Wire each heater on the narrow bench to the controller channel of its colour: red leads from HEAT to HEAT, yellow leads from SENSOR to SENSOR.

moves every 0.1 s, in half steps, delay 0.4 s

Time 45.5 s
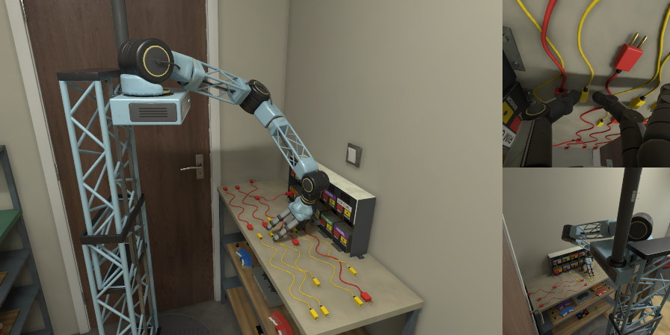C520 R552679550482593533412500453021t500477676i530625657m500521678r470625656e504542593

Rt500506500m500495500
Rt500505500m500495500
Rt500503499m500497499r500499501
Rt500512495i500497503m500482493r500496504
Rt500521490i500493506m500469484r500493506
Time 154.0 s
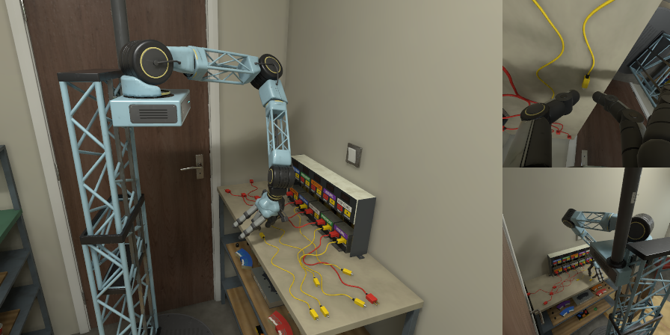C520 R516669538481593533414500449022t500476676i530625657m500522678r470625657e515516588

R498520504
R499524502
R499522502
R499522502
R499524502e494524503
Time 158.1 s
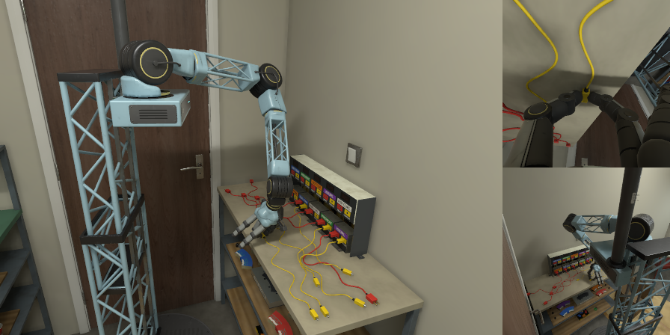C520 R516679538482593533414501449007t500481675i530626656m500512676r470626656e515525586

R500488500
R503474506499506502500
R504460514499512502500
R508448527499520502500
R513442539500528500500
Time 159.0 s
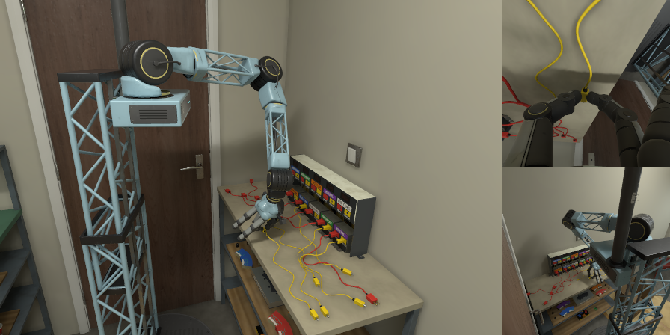C520 R517669543485593534409500459007t500480676i530626656m500510676r470626656e515512589

R524470587500554500500e468436526
R524478587500554500500
R527486591500554500500
R527496591500554500500
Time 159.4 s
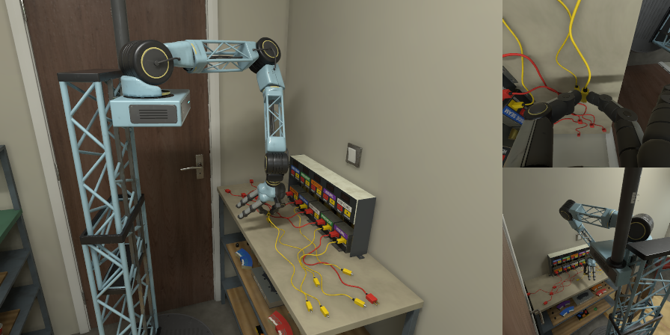C520 R522658558497593537400500493007t500480676i530626656m500510676r470626656e510495593

R527508591501552498500
R527516591501552498500
R527524589500554500500
R530530584500554500500
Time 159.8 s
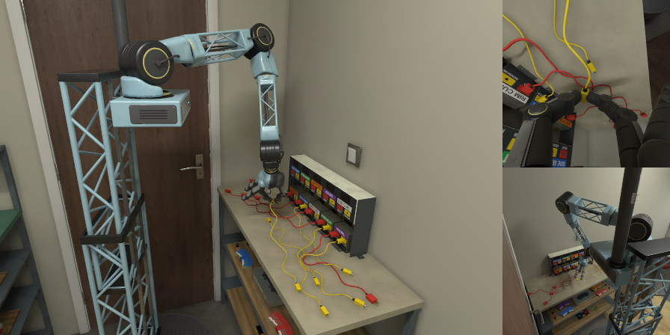C520 R528654577512593535406499534007t500480676i530626656m500510676r470626656e503484599

R533536574501550498500
R534536563499546497500
R534532547498538499500
R530526534500528500500
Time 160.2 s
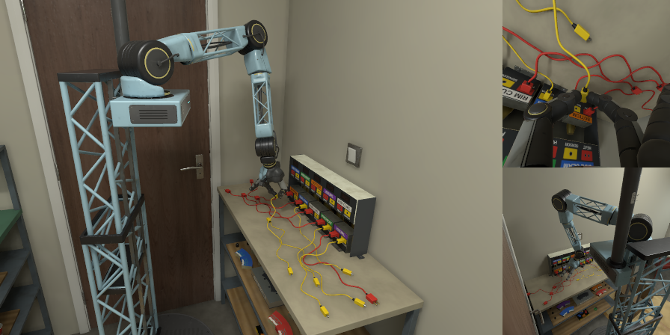C520 R534658597525593528427499569007t500480676i530626656m500510676r470626656e496484605

R524520519500518500500
R519512510501510498500
R513506505
R508504502
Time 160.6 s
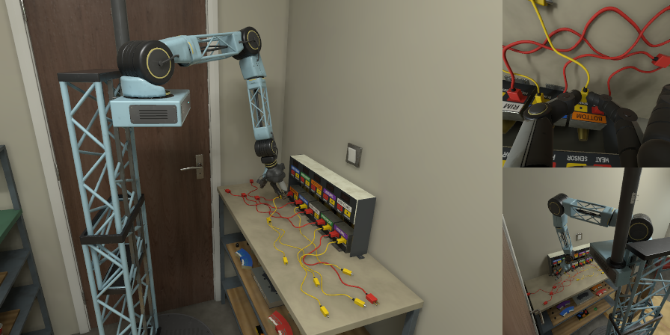C520 R542665609533593518453500588007t500480676i530626656m500510676r470626656e492490610

R506502501
hold
hold
hold
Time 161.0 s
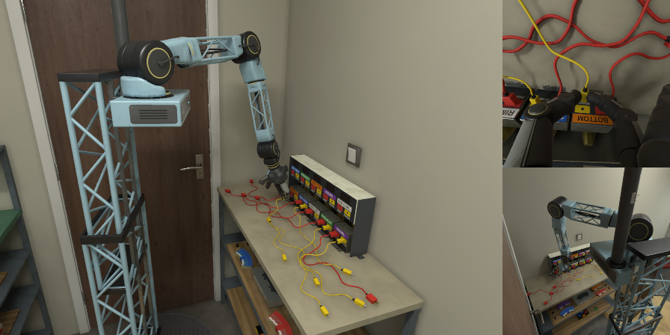C520 R545668611534593516459500591007t500480676i530626656m500510676r470626656e492492610

R509500505498504499500
R519500510498508499500
R525500513498506499500
R524500510498504499500
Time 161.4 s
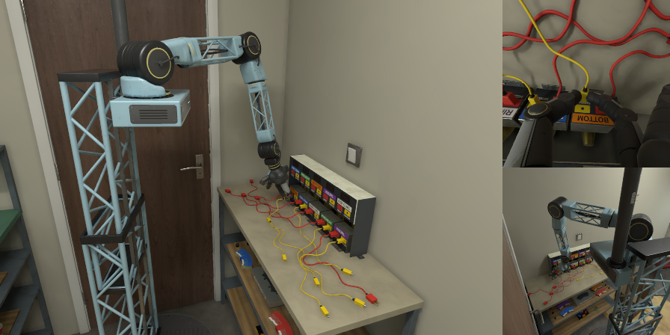C520 R546668612534593516459500591007t500480676i530626656m500510676r470626656e493493610

R521500507
R520500506
R518500505
R515500506
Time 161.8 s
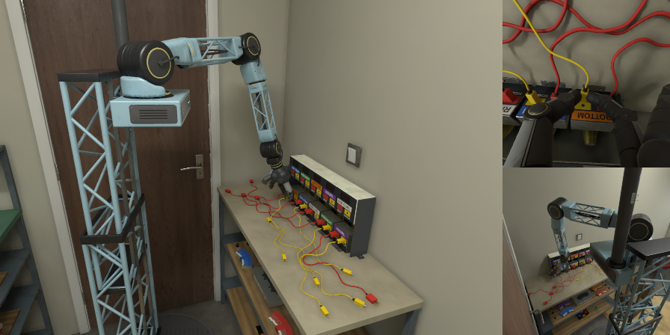C520 R550668614535593513463501593007t500480676i530626656m500510676r470626656e492494610

R519500508
R523502508
R523504508
R525502509
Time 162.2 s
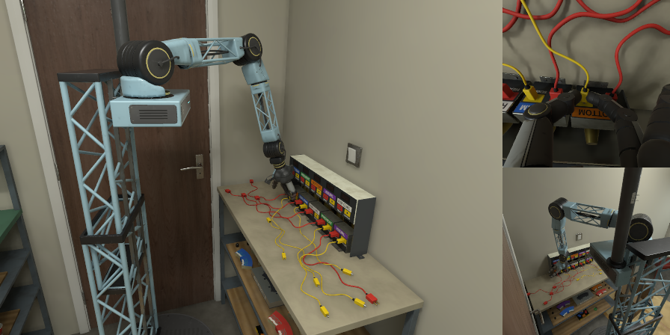C520 R553668615535593512463502593007t500480676i530626656m500510676r470626656e494494609

R525502509
hold
hold
R512502504
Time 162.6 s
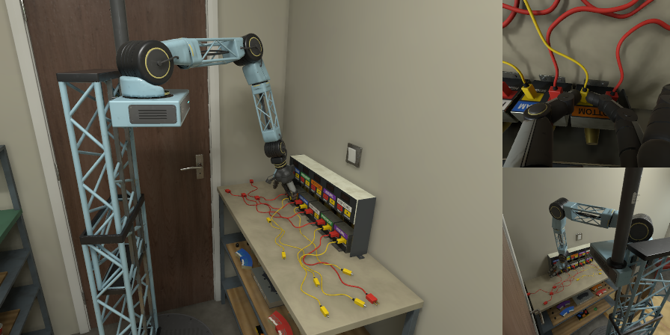C520 R555668615535593512463502593007t500479676i530626656m500509675r470626656e495495608

R504500502
R500500500
R496500498
R495500497
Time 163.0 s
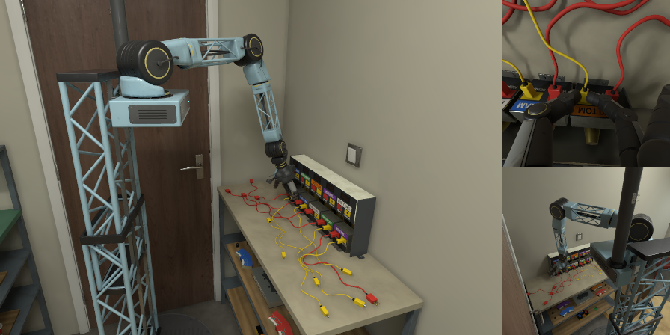C520 R555668615535593512463502593007t500479676i530626656m500509675r470626656e495495608

R495500497
hold
hold
R495500497t500493500m500508500
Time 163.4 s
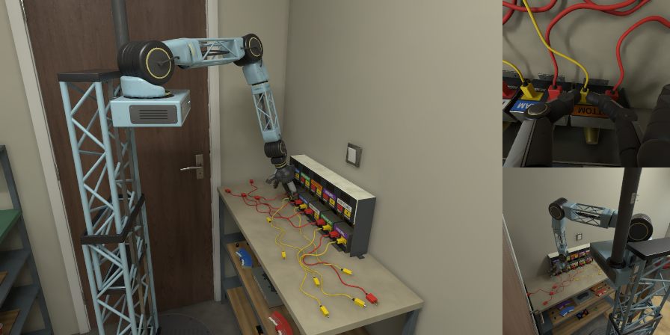C520 R555668615536593513463501593007t500479676i530626656m500509675r470626656e495495609

Rt500489500m500507499
Rt500487499
R496500498t500491500m500509501
Rt500501500m500508503
Rt500506500m500505503
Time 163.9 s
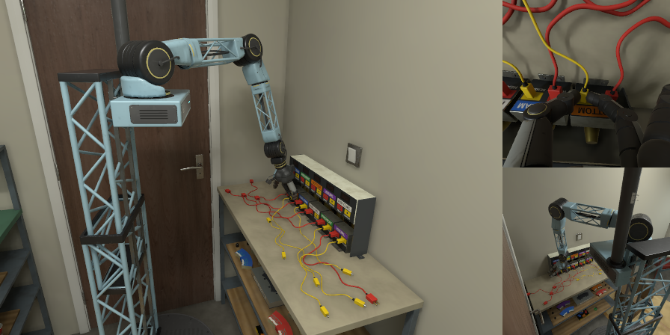C520 R554668615536592513463501593010t500477676i530626656m500511675r470626656e494495609

Rt500507500
Rt500505500m500501503
R500500500m500500502
Rm500501502
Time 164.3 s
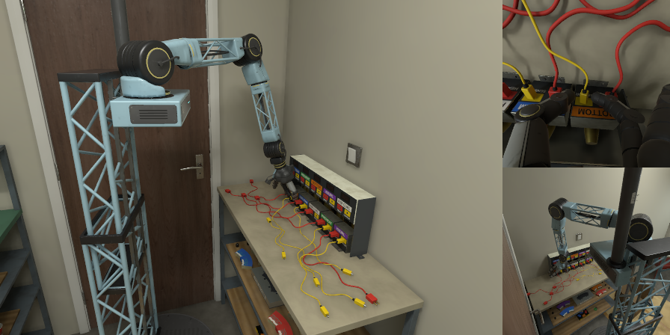C520 R554668615536593513463501593027t500470676i530626656m500520676r470626656e494494609

Rm500502502
Rm500503501
R498500499t500502500i500499501m500502499r500499501
R493492496
R486482493m500502499
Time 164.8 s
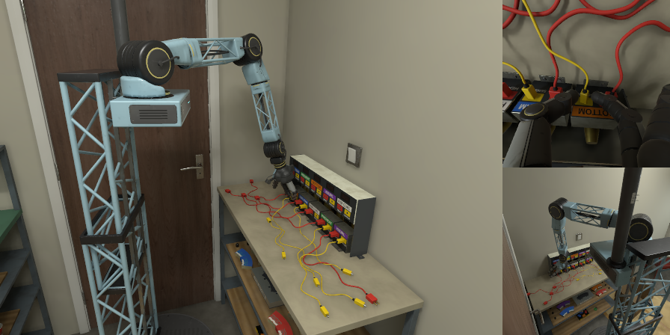C520 R554668615536593513463501593022t500475676i530626656m500520679r470626656e494494609

R478474486500496500500
R473470479499488502500
R473472470499480502500
R473476465500472500500
R471482460500462500500
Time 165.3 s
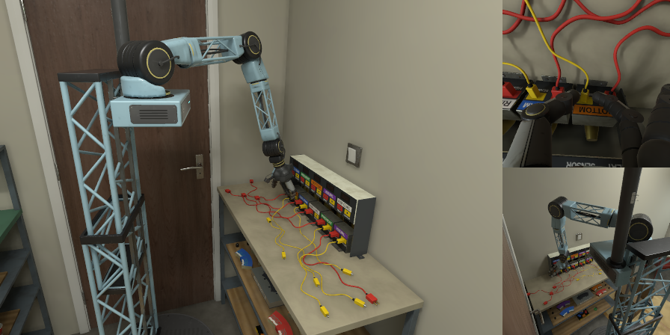C520 R551665613535593513462501593022t500476676i530625656m500521678r470625656e493491609

R474484459502454501500
R477488454502450501500
R478492452501448503500
R477494454499446502500
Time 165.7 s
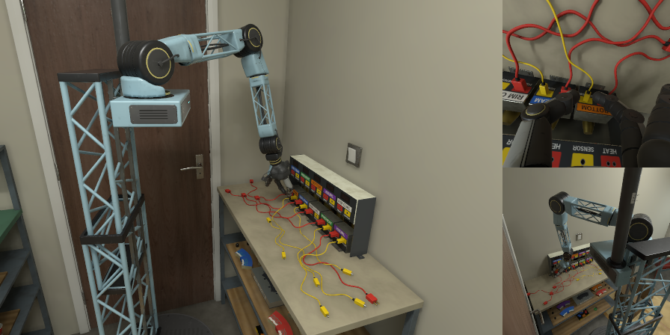C520 R545660606532593520444502583022t500477676i530625657m500522678r470625657e495484606

R477496454500446500500
R477498454502446501500
R480498453501446503500
R480500453501446503500
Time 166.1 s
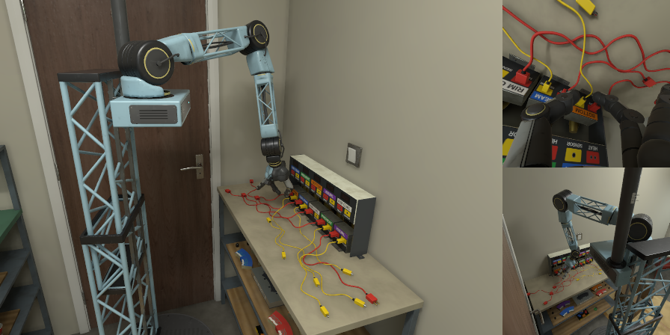C520 R539657597521593531416501555022t500477676i530625657m500522678r470625657e502483600

R480502453500446500500
R480506457500446500500
R480510460499446502500
R479516459499450502500
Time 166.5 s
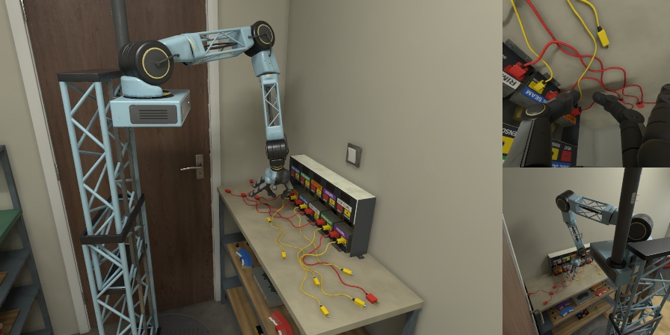C520 R535657588509593536402501522022t500477676i530625657m500522678r470625657e506484596

R479520459499454502500
R483526468500462500500
R486532475500472500500
R491532484499482502500
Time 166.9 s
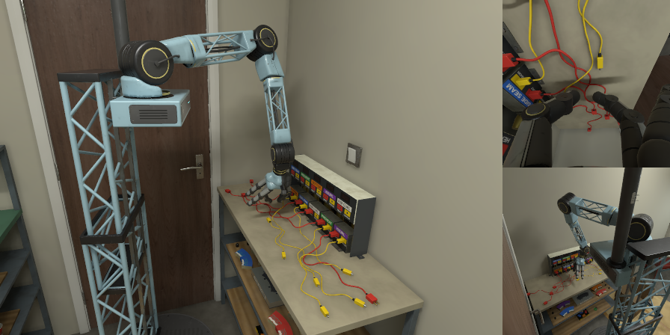C520 R530659579493593537402501481022t500477676i530625657m500522678r470625657e509488593

R496526491499490502500e501530503
R497518496500496500500e497524505
R498512499e498514504
R500508500
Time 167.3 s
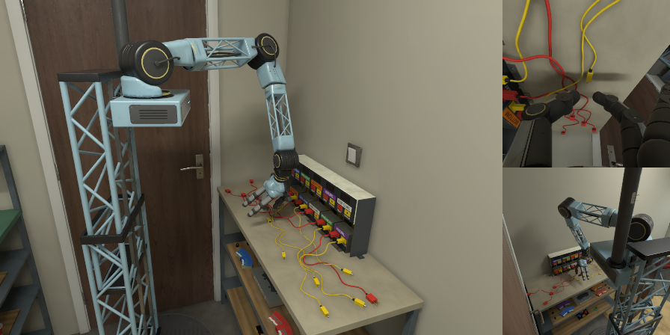C520 R526666572483593533411500455022t500477676i530625657m500522678r470625657e511498593

hold
hold
R500500500
hold
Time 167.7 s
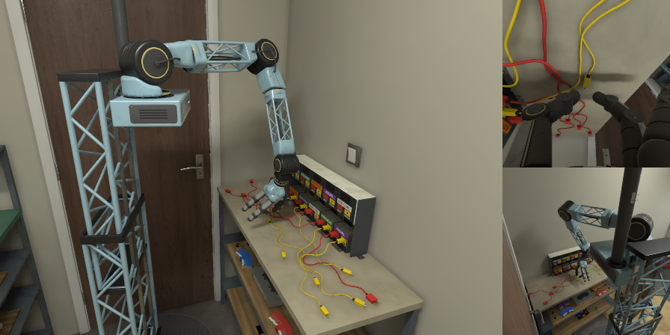C520 R526669572482593533412500453022t500477676i530625657m500522678r470625657e511502593

hold
R497514501
R495530502
R496536503500498500500
R499532502
R498526499
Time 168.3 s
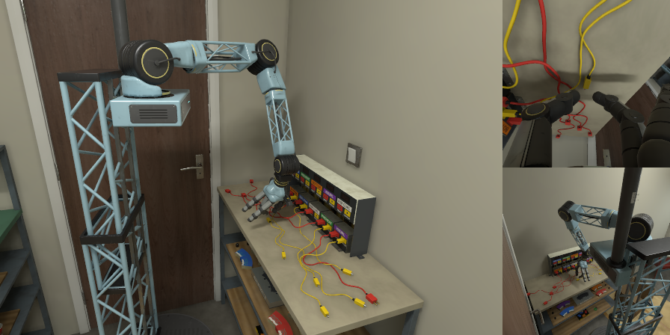C520 R526669572482593533411500453022t500477676i530625657m500522678r470625657e511502593

R500520500
R502514501
R500508500
R498504499
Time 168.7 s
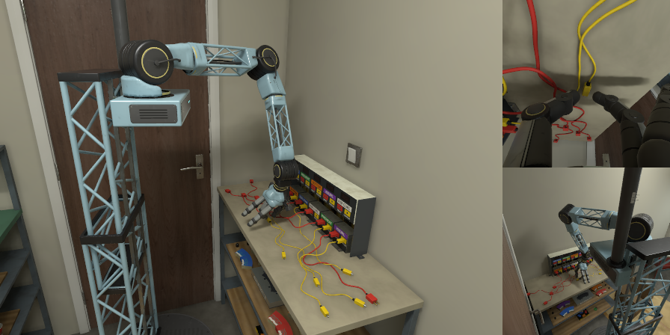C520 R525676572482593533412500453022t500477676i530625657m500522678r470625657e511508593

hold
hold
Rt500503500m500497500
Rt500505500m500496500
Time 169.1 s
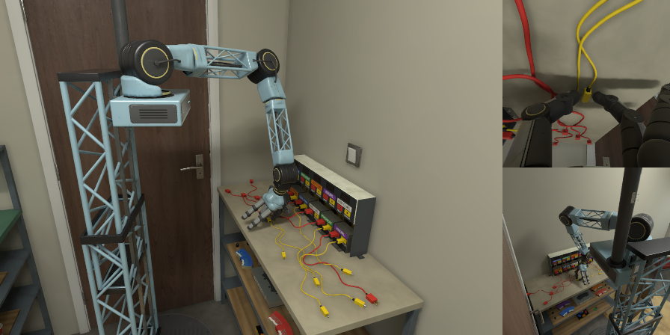C520 R525679572482593533412500453022t500477676i530625657m500522678r470625657e512511592

Rm500496500
Rt500505500m500496500
Rt500505500m500496500
Rt500501500m500499500
Rt500508497i500498502m500488496r500497503
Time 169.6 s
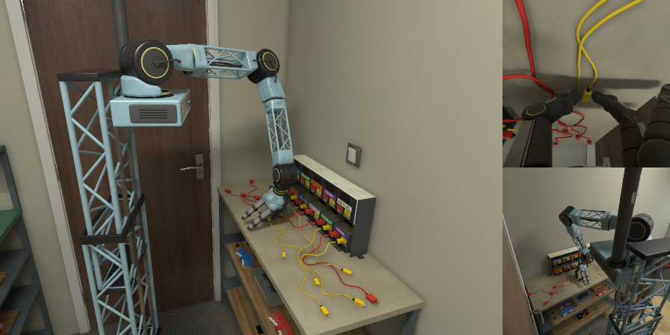C520 R525679572483593533412501453017t500479676i530625657m500519678r470625657e512511592

Rt500518492i500495505m500474487r500494505
Rt500527487i500491508m500462478r500493506
Ri500491507m500464479r500493506
Ri500492506m500465480r500492506
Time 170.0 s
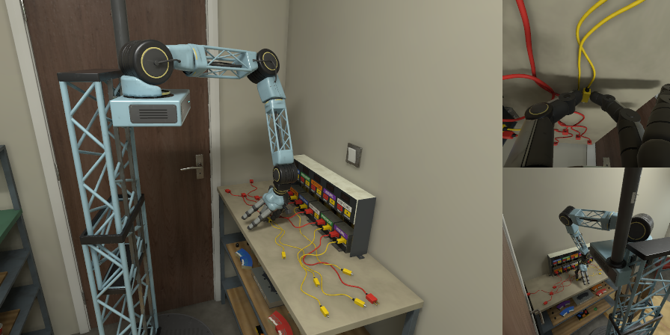C520 R525679572483593533412501453012t500481676i530625657m500517678r470625657e512511592

Rt500525488i500492506r500492506
Ri500492505r500492506
R498504499i500492505r500492505
Ri500493504
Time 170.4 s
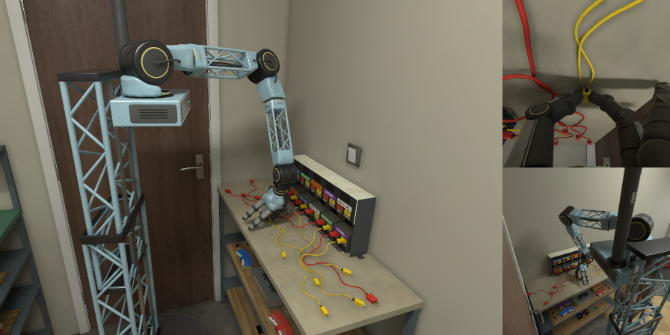C520 R525679572483593533412501453007t500483675i530618663m500513676r470619662e512511592

Ri500492504r500497502
Ri500492504r500495502
hold
Ri500491504r500496502
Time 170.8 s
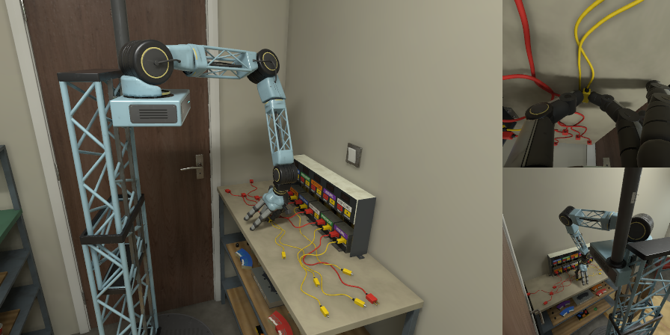C520 R525679572483593533412500453007t500483675i530608670m500513676r470608670e512511592

Ri500513491r500515490
Ri500515490r500515491
Rr500515490
Ri500514489r500513489
Rr500509492
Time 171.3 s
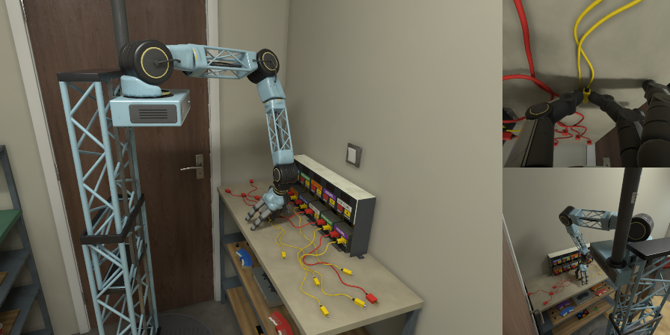C520 R525679572482593533412500453007t500483675i530603672m500513676r470601673e512511592

Rr500508493
hold
hold
hold
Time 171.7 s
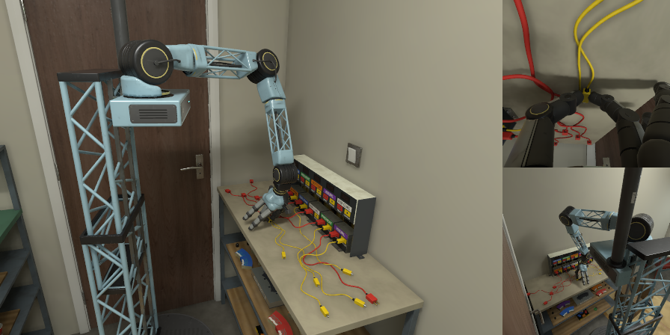C520 R525679572482593533412500453007t500483675i530621660m500514676r470621660e512511592

hold
R498496499
R501488498
R504472497500506500500
R507460495500512500500
R514456494500520500500
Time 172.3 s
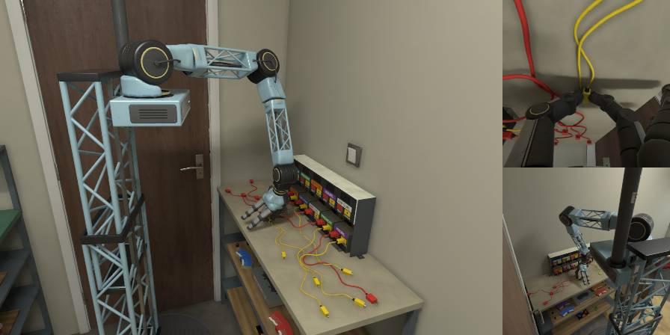C520 R525679572483593533412500453007t500483675i530626656m500514676r470627655e512511592

R517458493500528500500
R521460491500538500500
R523464487500544500500
R526468485502548501500e515464476
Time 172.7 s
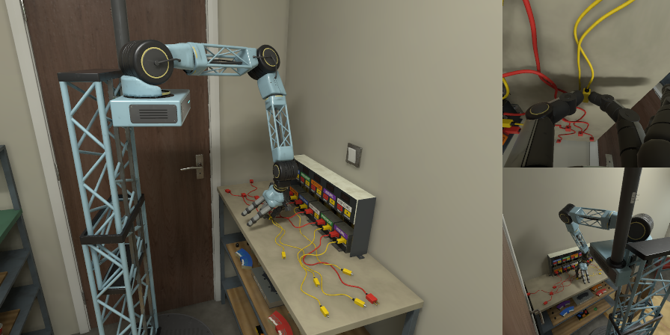C520 R526674572484593534410500457007t500483675i530626656m500513676r470627655e512506592

R530472486502550501500e510470481
R533478484500552500500e511472479
R534482482500552500500
R535488480500552500500
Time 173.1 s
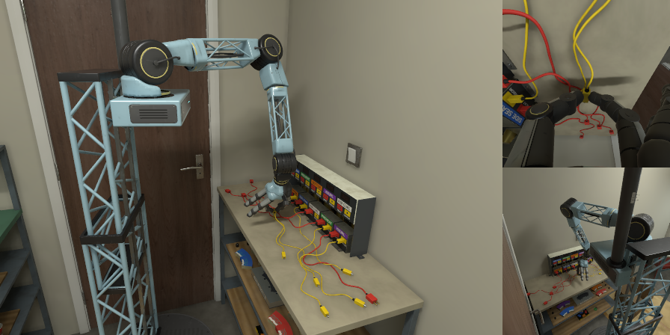C520 R531665570494593537402500482007t500483675i530626656m500513676r470627655e515496588

R536494478500552500500
R539500482500552500500
R538506484500552500500
R538512484498552499500
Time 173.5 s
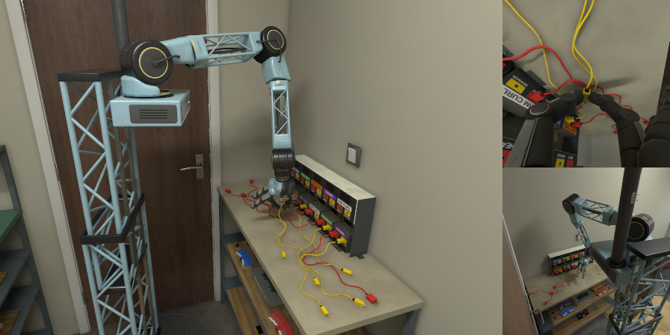C520 R539660566510593536403500526007t500483675i530626656m500513676r470627655e518489582

R538514488498552499500
R538518493500550500500
R539520496500546500500
R539522498498538499500
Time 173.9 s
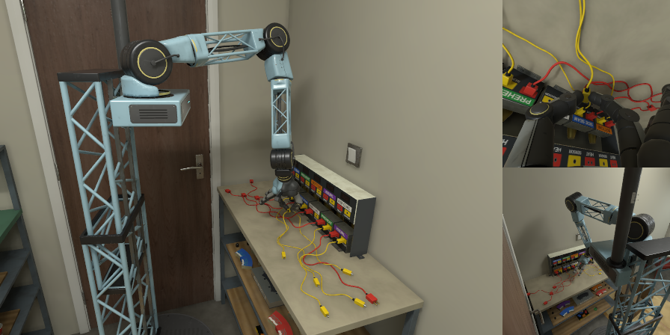C520 R547660562521593531418499558007t500483675i530626656m500513676r470627655e520487579

R537520504499528497500
R528516506501518498500
R522512505500510500500
R514508503
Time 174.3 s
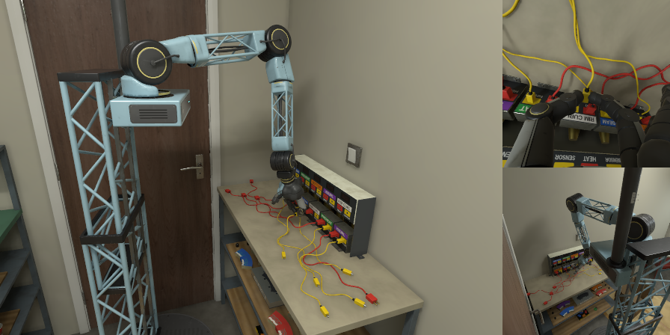C520 R556664560531593520449499586007t500483675i530626656m500513676r470627655e521490577

R508504502498502499500
R504500502
hold
R503500499
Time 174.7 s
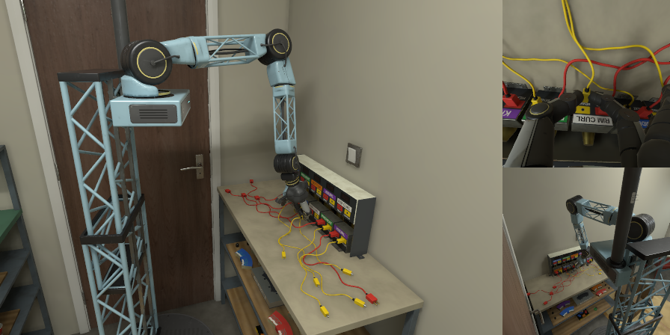C520 R562668561534593516460499591007t500483675i530626656m500513676r470627655e522493577

hold
hold
hold
R512498504500498500500
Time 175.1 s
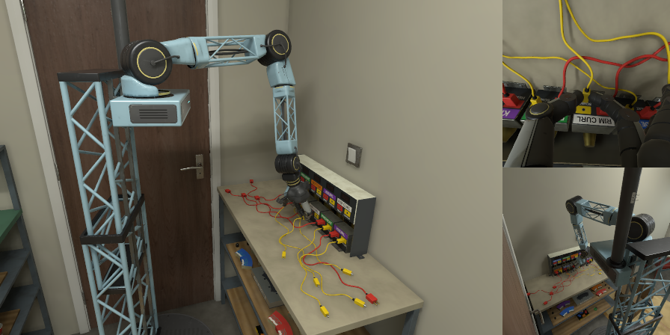C520 R563668561534593515460500592007t500483675i530626656m500513676r470627655e522493578

R521498507500494500500
R528500508
R528500508502496501500
R523500508
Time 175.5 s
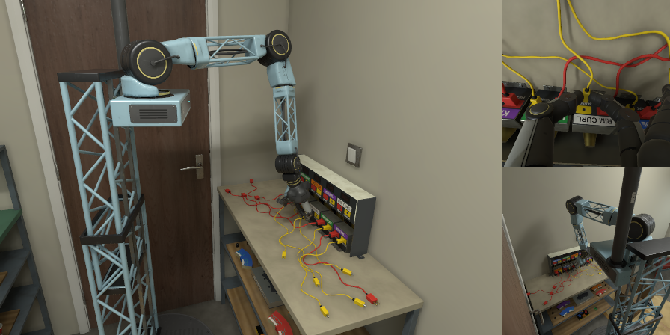C520 R563668561534593515460500592007t500483675i530626656m500513676r470627655e522493578

R520500506
R517500507
R515500506
R520502506
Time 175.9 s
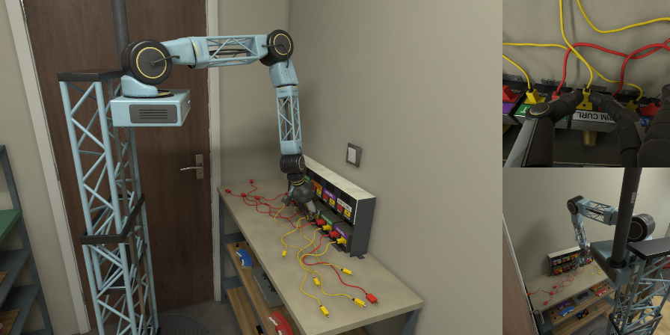C520 R569668563534593516457500590007t500483675i530626656m500513676r470627655e524493573

R521504507
R521504507
R520504506
R521504507
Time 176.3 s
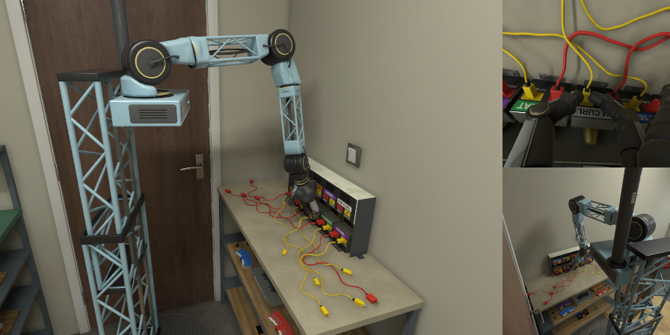C520 R572668564533593516457500590007t500483675i530626656m500514676r470627655e525493572

hold
hold
R512502504
R504502502
